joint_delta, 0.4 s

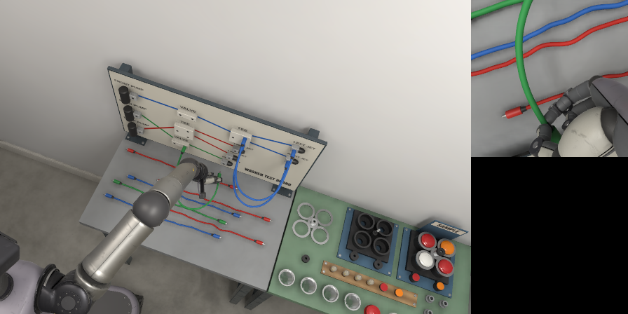R joints 123 31 -2 77 -65 -29 -72, 546 -467 83, 25 -86 -44, 13 49 -86, 0, tips 15 31 90, 16 46 91, 5 38 53, -8 36 47. Torso joints 844. Base. Camera -23 -455 1443, 45 -3 -89, 15 -98 11

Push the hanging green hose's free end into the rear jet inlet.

R476467507462497467478501t502514492i503487492m500500500r500499501 B500500500
